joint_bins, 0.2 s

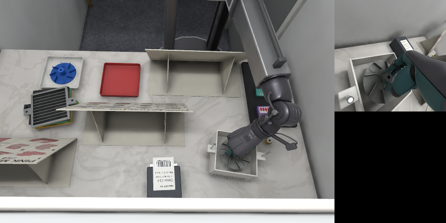R joints -6 87 274 -30 -77 74, 854 7 121, -4 8 -100, 45 -89 -9, 18, tips 15 29 122, 24 62 123, 6 62 123, -8 29 70, -16 30 60. Torso joints 704. Base. Camera 1032 -267 902, -40 4 -92, 3 100 3

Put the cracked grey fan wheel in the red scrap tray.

128 131 127 128 125 126 8 128 131 126 128 126 127 128 126 127 128 128 126 128 128 127 128 128 128 128
